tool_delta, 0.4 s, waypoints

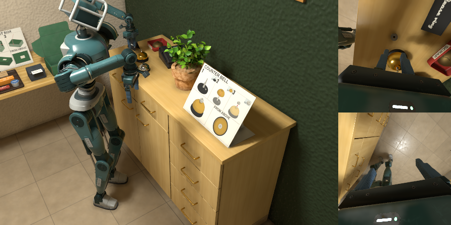R -202 943 1376, 0 100 0, -20 0 -98, 110. L -303 1123 2270, 1 100 -1, 71 0 71, 33. Base. Camera 1223, -2 61 79, 100 3 0

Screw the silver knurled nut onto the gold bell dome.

R501500500 L525492545500500500500 B500500500
